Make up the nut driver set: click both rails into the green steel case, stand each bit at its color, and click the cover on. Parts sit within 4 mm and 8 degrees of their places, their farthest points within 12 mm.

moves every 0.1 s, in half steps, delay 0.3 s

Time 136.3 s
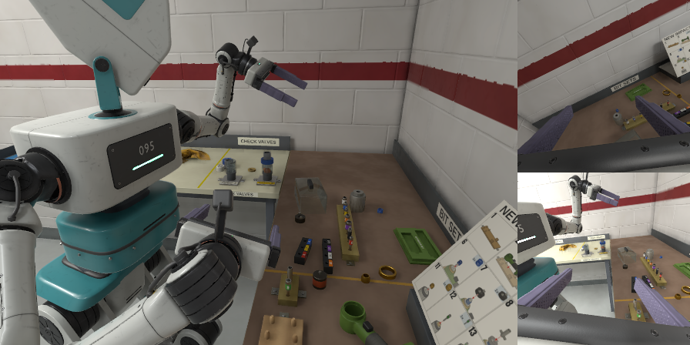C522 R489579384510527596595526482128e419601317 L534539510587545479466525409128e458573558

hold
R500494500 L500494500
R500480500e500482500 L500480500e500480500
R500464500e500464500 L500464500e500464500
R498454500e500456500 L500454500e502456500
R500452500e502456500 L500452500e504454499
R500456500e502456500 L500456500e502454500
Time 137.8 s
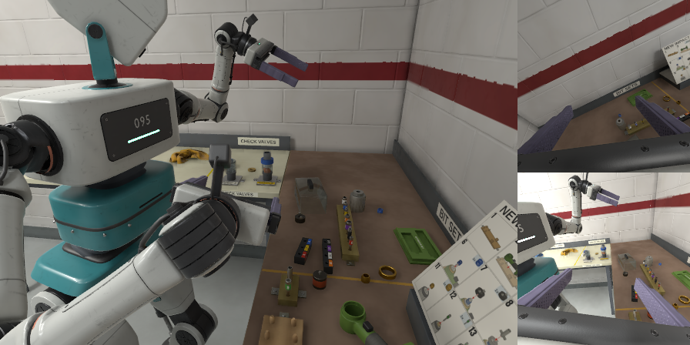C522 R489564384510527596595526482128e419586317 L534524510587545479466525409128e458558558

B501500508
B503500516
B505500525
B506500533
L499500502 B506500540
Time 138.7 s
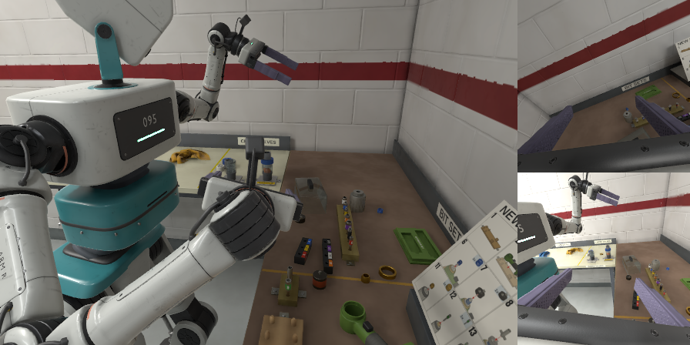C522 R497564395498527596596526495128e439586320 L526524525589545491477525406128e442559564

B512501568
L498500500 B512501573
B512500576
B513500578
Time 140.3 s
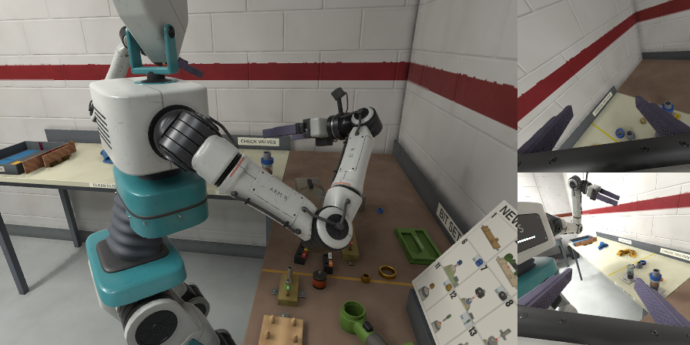C522 R513564486423527558564526572128e536586394 L429524589563545563560524424128e346559547

L502500501 B507500537
R501500498 B505500530
B504500523
B502500515
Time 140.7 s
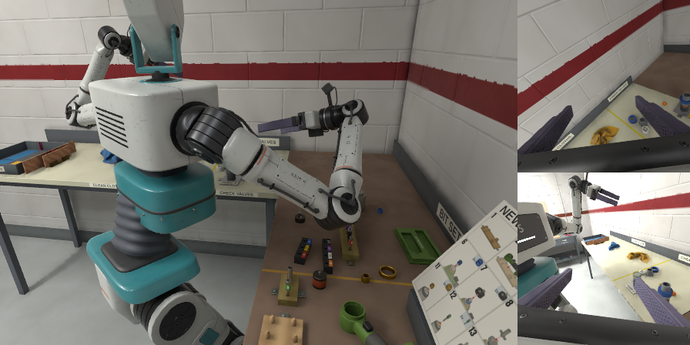C522 R508564500416527547553526580128e542586409 L410524590554545571570524432128e336559539

L502500501
hold
hold
hold
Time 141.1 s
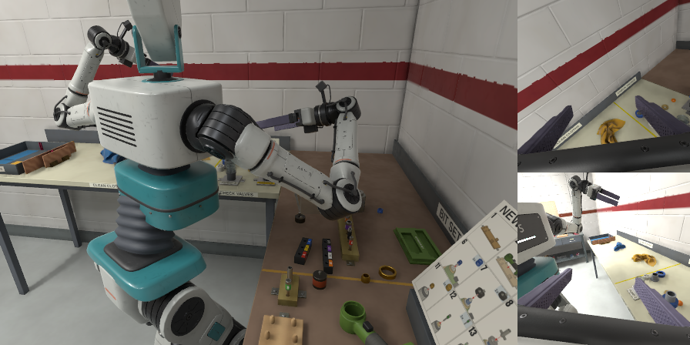C522 R505564507413527541547526584128e545586418 L401524590548545575574524438128e330559534

R500500500
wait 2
R504508489502488500500
R507516476506476499500
R507520468507470496500
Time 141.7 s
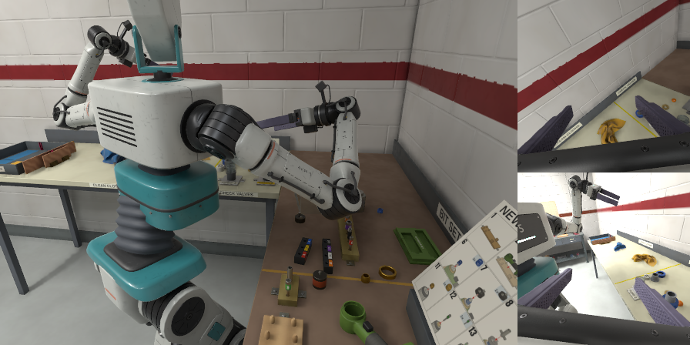C522 R505564506413527541547526584128e545586418 L401524590548545575574525438128e330558534

R508522463509466496500e508484519
R511526458509464494500e516472509
R513528458511466493500e519466504
R512528456513466493500e519466502
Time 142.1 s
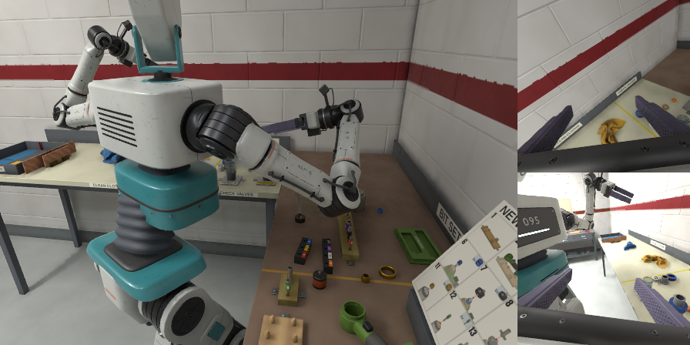C522 R506568501407527526532521592128e546584422 L401524590548545575574525438128e330558534

R514528454513466493500e519466502
R516528453513466493500e518466498
R515530451513468493460e518466496
R515532449514468491460e524452488
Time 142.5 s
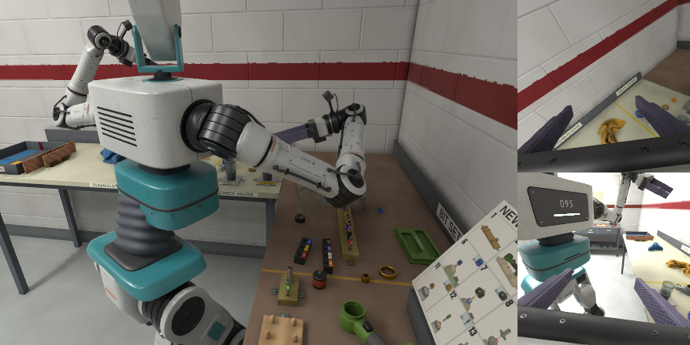C522 R509574491405530503506511599128e550577422 L401524590548545575574525438128e330558534

R515532449516468490460e527438485
R518532446516468490460e524434480
R518534445516470490460e520440479
R518536443518470488460e515450476
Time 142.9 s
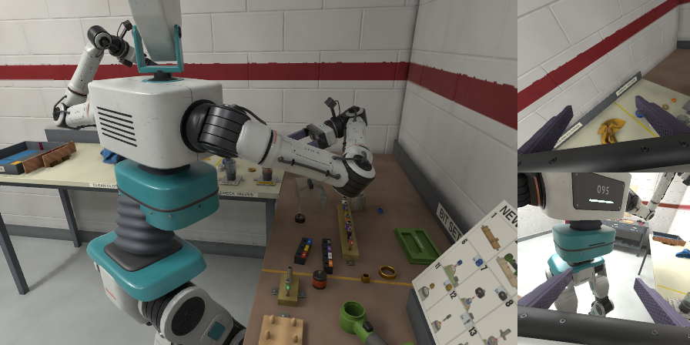C522 R512581480408536482481501598104e555567420 L401524590548545575574525438128e330558534

R517538441518470488500e511464475
R519538440517470486500e506478472
R521538440519470483500e504482464
R521538438519472483500e504476456
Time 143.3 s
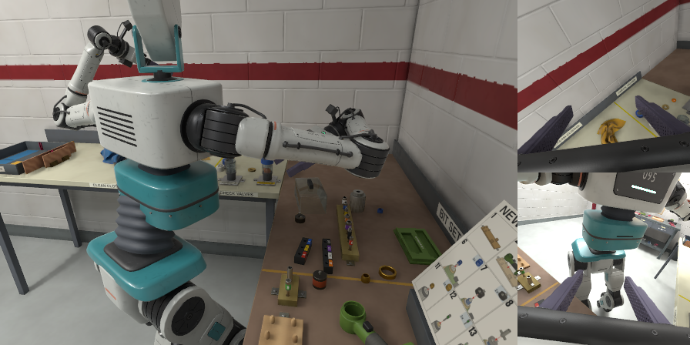C522 R516588467418547468459491591062e558556415 L401524590548545575574525438128e330558534

R521540438519472483500e503470452
R521538438519474483500e501468451
R520540436518474481500
R519544440518474479500
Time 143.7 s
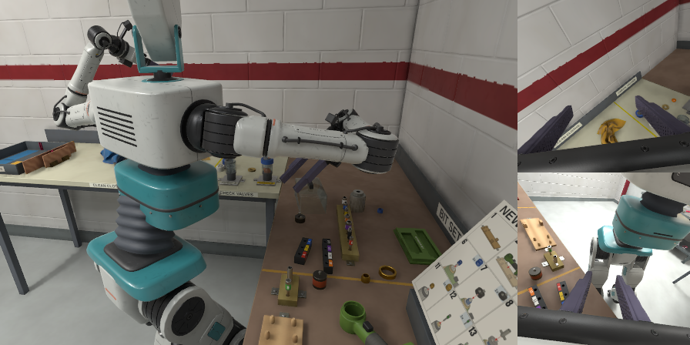C522 R520597453432561459439485578048e559550405 L401524590548545575574525438128e330558534

R519548448518476479500
R518552461518478479500
R514558472517478478500
R511564485515478476500
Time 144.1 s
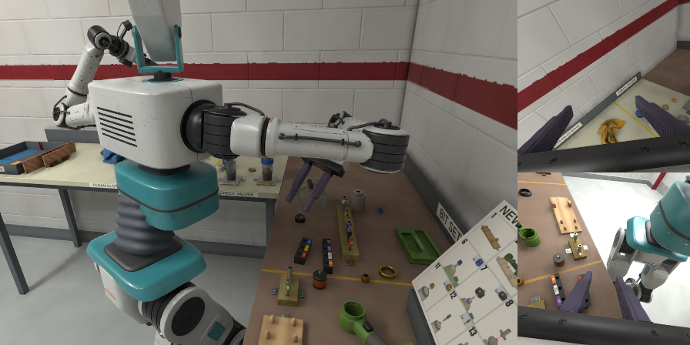C522 R524605441449574457424484563048e558548396 L401524590548545575574525438128e330558534

R510564498515480476500
R509556502512484479500
R507544503509488484500
R502524501506494490500
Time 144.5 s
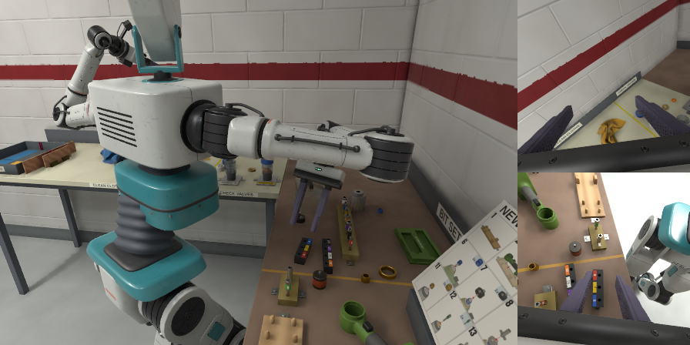C522 R527620435473588460411493545048e556550388 L401524590548545575574525438128e330558534

hold
hold
R500500500500500500500
R500502502
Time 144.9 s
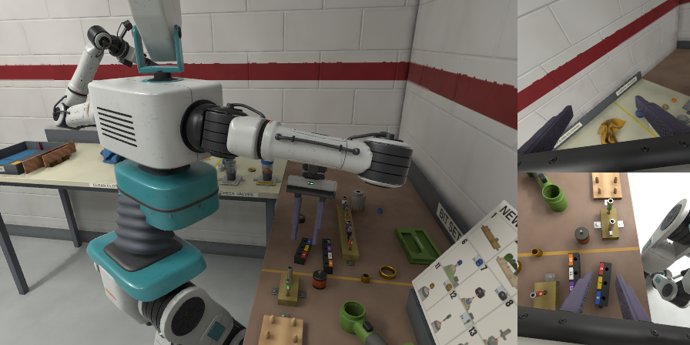C522 R528628435485592464408500538048e556551387 L401524590548545575574525438128e330558534

R499516504500498500500
R497530507
R499532504500498500500
R500526502
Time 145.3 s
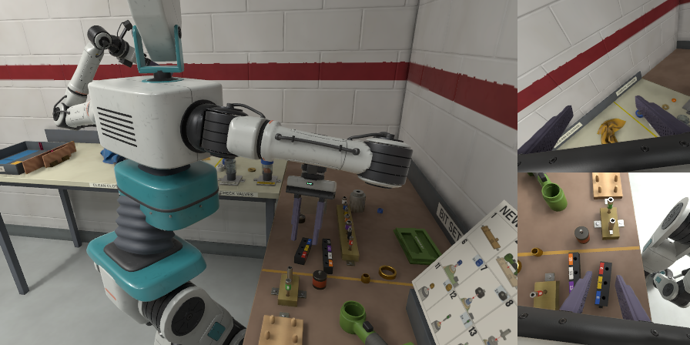C522 R528629435485592464407500538048e556552388 L401524590548545575574525438128e330558534

R500514500
hold
hold
R500500500500500500460
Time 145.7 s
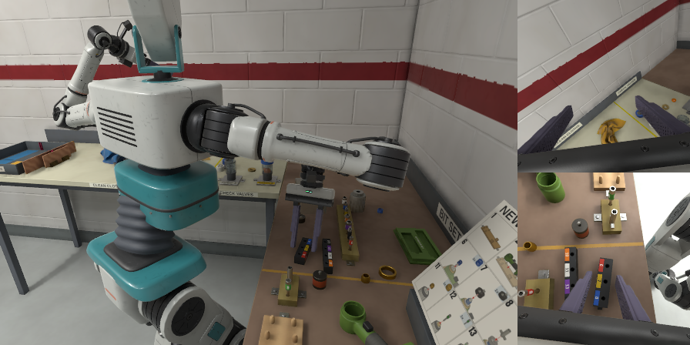C522 R528635436485592464407500537048e556554390 L401524590548545575574525438128e330558534

R500500500500500500460
R500500500500500500460
hold
R500500500500500500460
R500500500500500500472
hold
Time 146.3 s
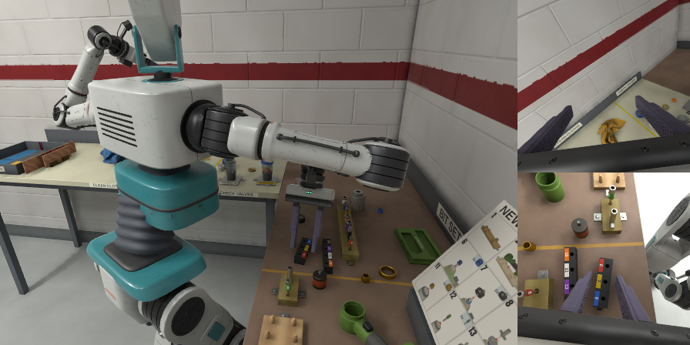C522 R528635436485592464407500537033e556554390 L401524590548545575574525438128e330558534

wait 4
R500478500500506500500
R500456500500516500500
R500450502500526500500e498474482
R503454503500534500500
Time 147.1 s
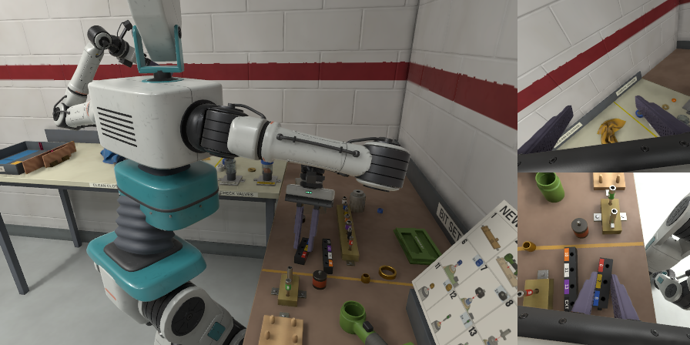C522 R528633436485592464408500539027e556553389 L401524590548545575574525438128e330558534

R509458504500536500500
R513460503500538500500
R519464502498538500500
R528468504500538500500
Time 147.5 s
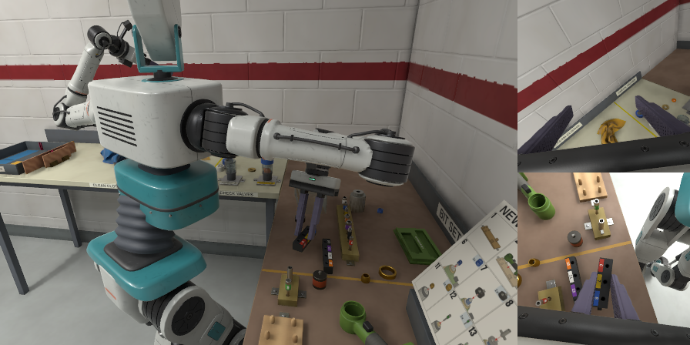C522 R529623437477592469419500559027e555548384 L401524590548545575574525438128e330558534

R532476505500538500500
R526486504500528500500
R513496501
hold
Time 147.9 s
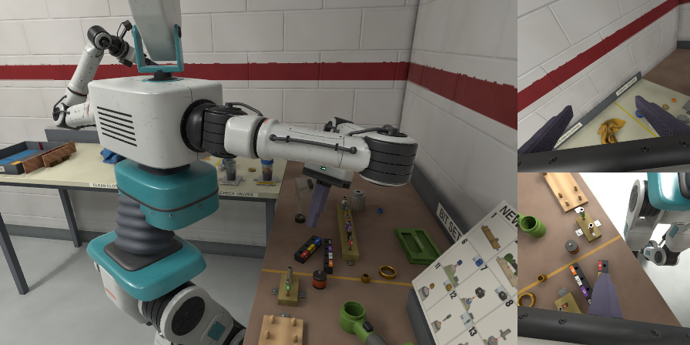C522 R535615437469592477441500580000e553546378 L401524590548545575574525438128e330558534

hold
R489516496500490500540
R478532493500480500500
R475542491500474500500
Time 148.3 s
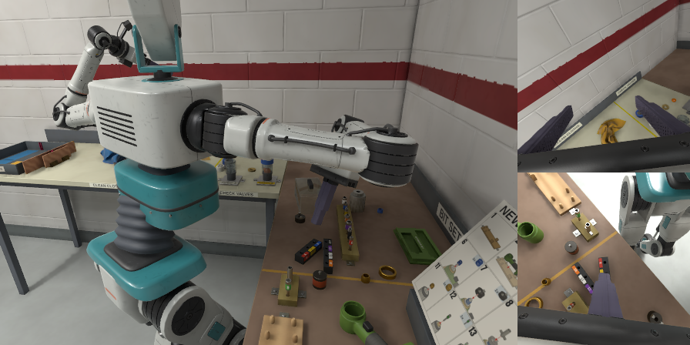C522 R536615438468592479445500583000e553546377 L401524590548545575574525438128e330558534

R482546492500474500500
R491542496500478500500
R495532497500482500500
R498518499
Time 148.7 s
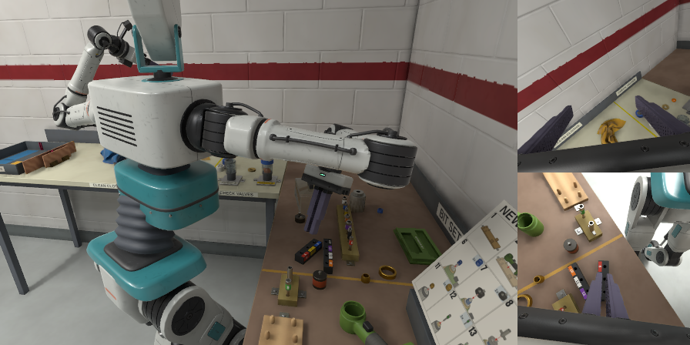C522 R532623436472592473431500572030e554548380 L401524590548545575574525438128e330558534

R500504500500498500500
hold
hold
R500516500
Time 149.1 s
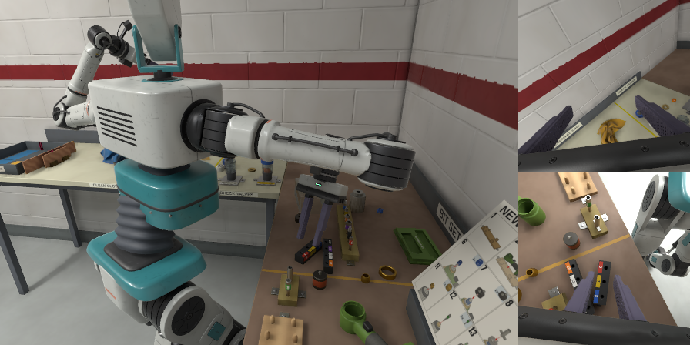C522 R531628435474592471425500567040e554550382 L401524590548545575574525438128e330558534

R500532500
R502532500
R502524501
R500514500
hold
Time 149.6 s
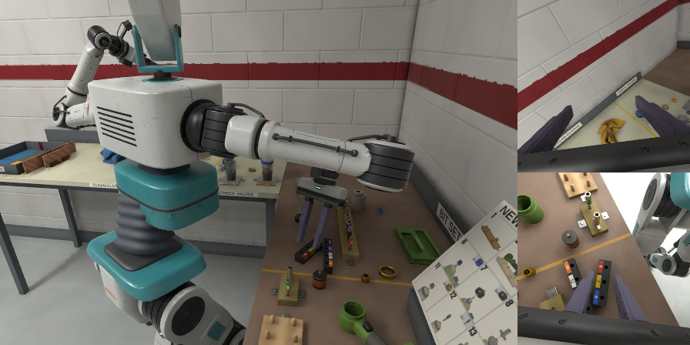C522 R531632435474592471425500567040e554552383 L401524590548545575574525438128e330558534

hold
R500500500500500500460
hold
hold
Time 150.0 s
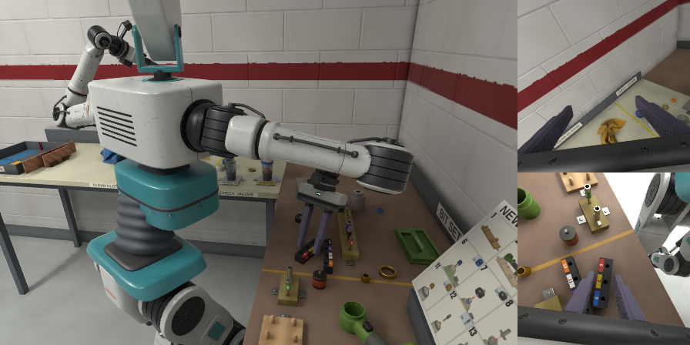C522 R531635435474592471425500567040e554552383 L401524590548545575574525438128e330558534

hold
hold
hold
hold
hold
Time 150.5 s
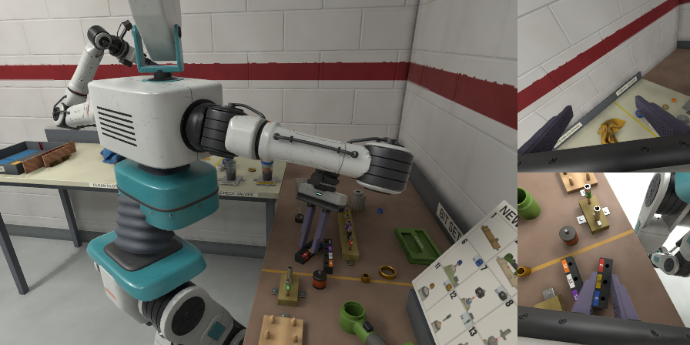C522 R531635435474592471425500567027e554552383 L401524590548545575574525438128e330558534

R500468502502502500500
R500438502502508500500
R500436500500520500500
R504450501499532502500
R511458504499536502500
R519460504500536500500
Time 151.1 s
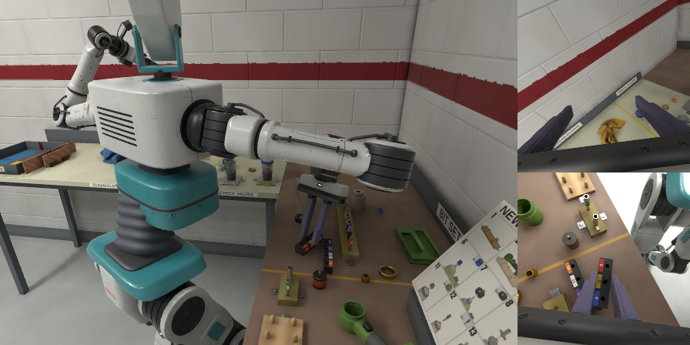C522 R532625436473593474431500572027e553549380 L401524590548545575574525438128e330558534

R528466506500538500500
R534474506500538500500
R540484505500536500500
R543490507500536500500
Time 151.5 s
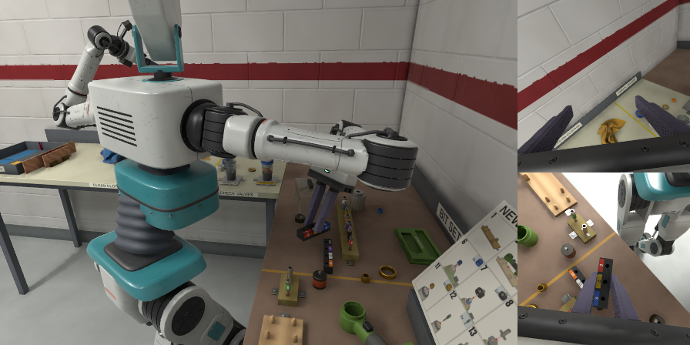C522 R536616437465592483454499589027e551546374 L401524590548545575574525438128e330558534

R545496506500538500500
R546498506500538500500
R547500508500536500500
R547500508500536498500
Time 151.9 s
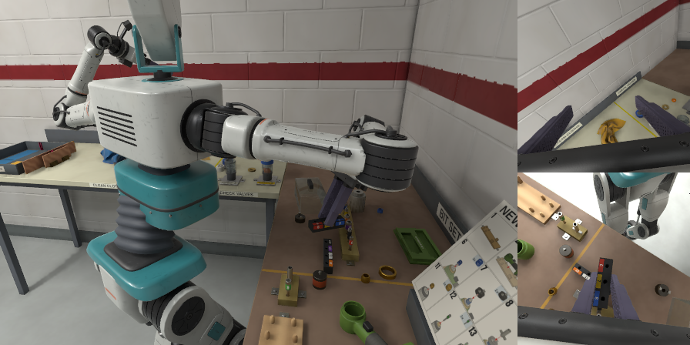C522 R545613438461592493482499598027e549545371 L401524590548545575574525438128e330558534

R546500506500538498500
R546500506500538500500
R547500508500536500500
R547500508500536498500
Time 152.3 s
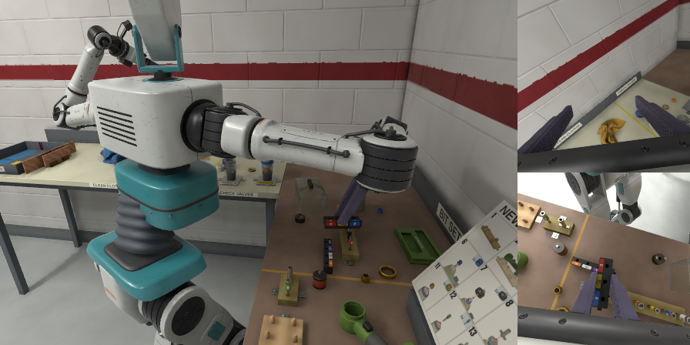C522 R556613440461592504511500599027e549544369 L401524590548545575574525438128e330558534

R547500508500536498500
R548500505500538500500
R549500507502538500500
R548500505501536498500
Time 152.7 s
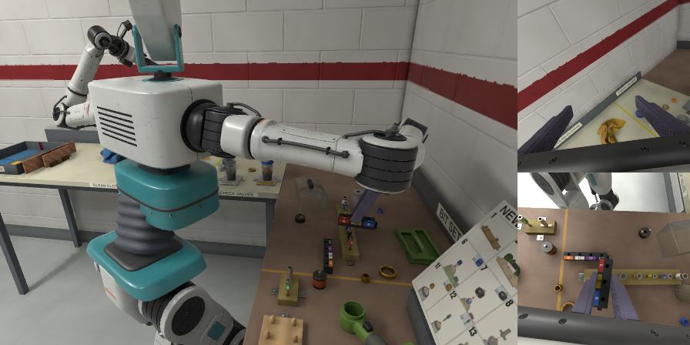C522 R566613441464592515538500592027e548544369 L401524590548545575574525438128e330558534

R548502505500536498500
R549502507500538500500
R549502507500538500500
R550504505500536500500
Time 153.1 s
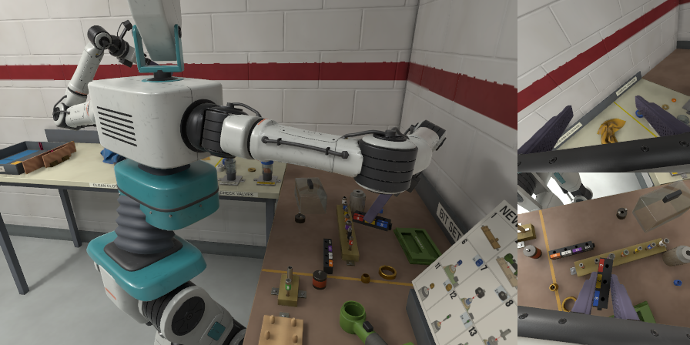C522 R577614442470592525563499578027e548544369 L401524590548545575574525438128e330558534

R550506505500536500500
R548506505500538498500e505496503
R548508505500538498500e503494503
R550510503501538498500
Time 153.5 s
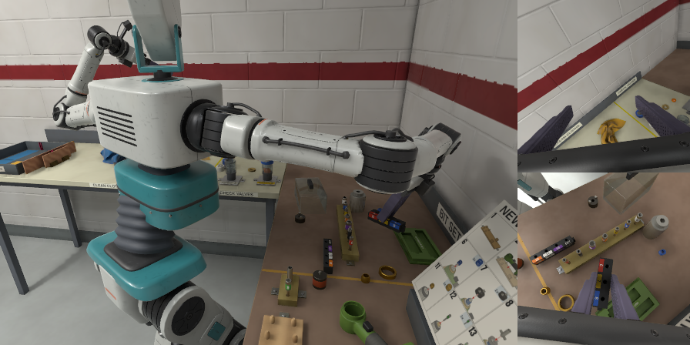C522 R588615444478592532583500556027e549545370 L401524590548545575574525438128e330558534

R548516503502536500500
R546520504500536500500
R542524505500538500500
R535530502500538498500
